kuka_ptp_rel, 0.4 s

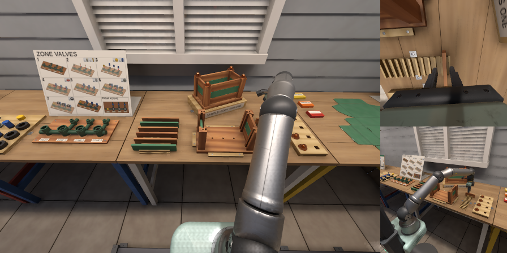R joints 18 55 -18 50 15 77 57, 661 -292 901, 0 0 -100, 100 2 0, 30. Torso joints 432. Base. Camera 14 150 1446, 71 1 -71, 1 -100 0

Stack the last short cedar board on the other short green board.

PTP_REL {A1 -0.16, A2 2.05, A3 -0.05, A4 1.25, A5 0.34, A6 -3.36, A7 1.23}
